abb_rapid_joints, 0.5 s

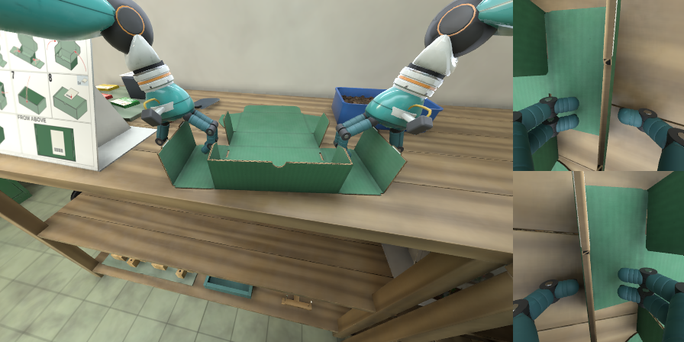R joints 80 54 -86 79 103 -59 -56, 522 -191 8, -2 27 -96, -2 96 27, 44, tips 0 -31 129, 12 30 131, -12 30 131. L joints 74 51 -74 80 93 -66 -49, 521 171 7, -1 -25 -97, -2 97 -25, 44, tips 0 31 129, 12 -30 130, -12 -30 131. Torso joints 477. Base. Head 4 40. Camera 192 6 239, 76 5 -65, 7 -100 0
T_ROB_R: MoveAbsJ [79.8,54.4,-85.8,79.1,103.3,-58.8,-55.7], vmax, fine, tool0;
T_ROB_R: g_MoveTo 43.8;
T_ROB_R: Set_thumb [0.0,-31.1,128.8];
T_ROB_R: Set_index [11.5,29.9,130.6];
T_ROB_R: Set_middle [-11.5,29.6,130.9];
T_ROB_L: MoveAbsJ [73.8,51.2,-74.5,79.9,93.1,-65.5,-48.5], vmax, fine, tool0;
T_ROB_L: g_MoveTo 43.9;
T_ROB_L: Set_thumb [0.0,31.0,129.2];
T_ROB_L: Set_index [11.5,-29.9,130.4];
T_ROB_L: Set_middle [-11.5,-30.1,130.6];
Set_torso [477.1];
Set_base [0.0,0.0,0.0];
Set_head [4.1,40.4];

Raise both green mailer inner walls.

T_ROB_R: MoveAbsJ [80.4,53.1,-85.7,79.3,102.4,-58.8,-53.8], vmax, fine, tool0;
T_ROB_R: Set_thumb [0.0,-31.2,129.0];
T_ROB_R: Set_index [11.5,29.2,130.6];
T_ROB_R: Set_middle [-11.5,29.8,130.9];
T_ROB_L: MoveAbsJ [74.5,49.1,-74.5,79.3,92.2,-65.5,-46.9], vmax, fine, tool0;
T_ROB_L: Set_thumb [0.0,30.7,129.6];
T_ROB_L: Set_index [11.5,-30.1,130.4];
T_ROB_L: Set_middle [-11.5,-30.3,130.6];
Set_torso [476.0];
Set_base [0.2,0.0,0.0];
Set_head [4.1,40.3];
